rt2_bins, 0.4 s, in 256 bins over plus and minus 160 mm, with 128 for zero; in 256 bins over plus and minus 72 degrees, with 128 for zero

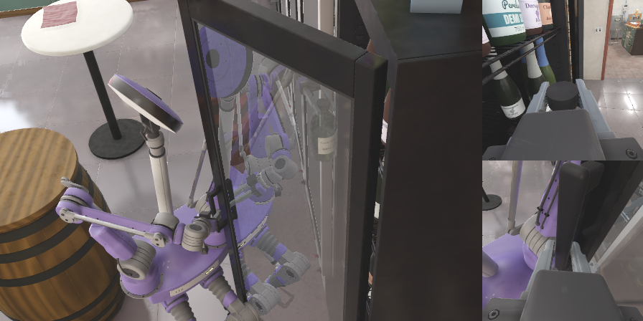R 44 117 948, -57 65 -50, 76 66 0, 24. L 271 445 1371, 92 -36 -14, -36 -93 0, 39. Camera 1251 -474 2464, -62 38 -69, 60 79 -11

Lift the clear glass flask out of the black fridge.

0 128 128 128 128 128 128 251 80 155 142 128 128 150 160
